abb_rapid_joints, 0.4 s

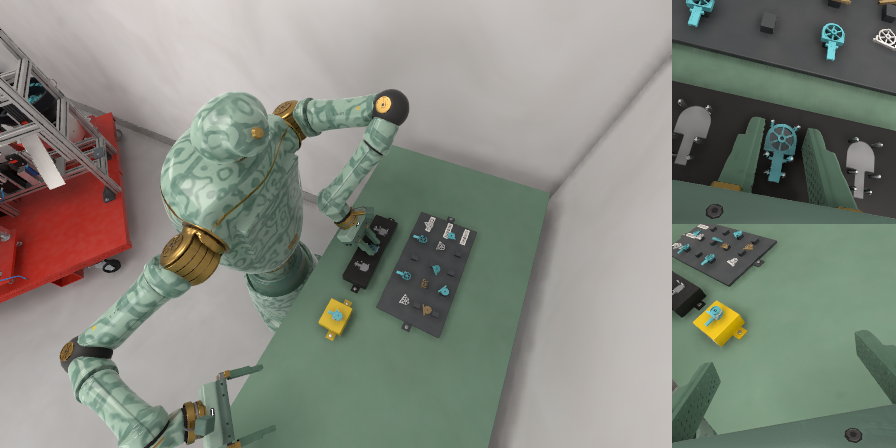R joints -51 55 73 123 144 -77 154, 350 -424 171, 58 60 -55, 69 -72 -5, 110. L joints 123 8 -131 137 -162 89 113, 414 67 48, 64 -4 -77, -6 -100 0, 32. Torso joints 273. Base. Camera 565 -361 916, -29 45 -85, 91 42 -8
T_ROB_R: MoveAbsJ [-51.2,54.5,73.3,122.9,144.0,-77.5,154.2], vmax, fine, tool0;
T_ROB_R: g_MoveTo 110.0;
T_ROB_L: MoveAbsJ [123.4,7.8,-131.5,137.1,-162.2,88.7,113.2], vmax, fine, tool0;
T_ROB_L: g_MoveTo 32.2;
Set_torso [272.6];
Set_base [0.0,0.0,0.0];

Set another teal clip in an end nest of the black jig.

T_ROB_R: MoveAbsJ [-51.2,54.6,73.3,122.9,144.0,-77.4,154.2], vmax, fine, tool0;
T_ROB_L: MoveAbsJ [128.1,19.5,-128.9,133.8,-148.7,77.3,100.6], vmax, fine, tool0;
T_ROB_L: g_MoveTo 35.2;
Set_base [0.0,0.1,0.0];
